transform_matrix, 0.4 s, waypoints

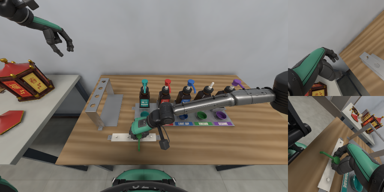R 308 21 22, 1 0 -100, 0 100 0, 15, tips 16 33 123, 23 62 125, 6 64 125, -10 40 63, -21 39 56. L 585 366 333, 0 -1 -100, -98 21 0, 39, tips 15 -20 125, 24 -74 125, 6 -74 125, -10 -40 66, -21 -39 60. Base. Head 0 41. Camera 128 0 518, 68 0 -73, 0 -100 0
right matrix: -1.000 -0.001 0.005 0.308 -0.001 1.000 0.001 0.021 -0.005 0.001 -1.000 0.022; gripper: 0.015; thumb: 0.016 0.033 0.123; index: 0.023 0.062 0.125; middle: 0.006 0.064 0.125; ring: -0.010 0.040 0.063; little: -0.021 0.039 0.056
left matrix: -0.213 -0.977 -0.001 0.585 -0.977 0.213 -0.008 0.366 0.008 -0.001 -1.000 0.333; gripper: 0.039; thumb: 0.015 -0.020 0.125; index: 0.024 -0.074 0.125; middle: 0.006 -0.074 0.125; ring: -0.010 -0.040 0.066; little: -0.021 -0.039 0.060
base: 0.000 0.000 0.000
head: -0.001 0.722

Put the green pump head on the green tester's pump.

right matrix: -1.000 -0.001 0.005 0.308 -0.001 1.000 0.001 0.021 -0.005 0.001 -1.000 0.034; gripper: 0.000; thumb: 0.017 0.047 0.119; index: 0.022 0.056 0.123; middle: 0.006 0.055 0.122; ring: -0.010 0.041 0.058; little: -0.021 0.040 0.053
left thumb: 0.015 -0.020 0.124; middle: 0.007 -0.074 0.125
